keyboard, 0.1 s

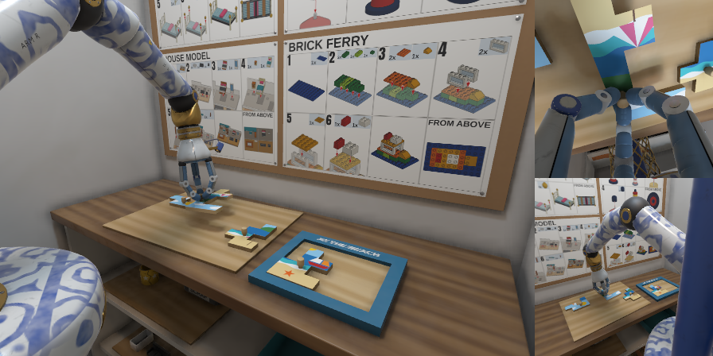R -179 264 751, 14 98 -13, 31 -16 -94, 8, tips 0 -13 146, 10 5 145, -10 6 146. Base. Camera 350, 0 28 96, 100 1 0

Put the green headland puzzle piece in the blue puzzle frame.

> d5 r3 s3 q2 x8
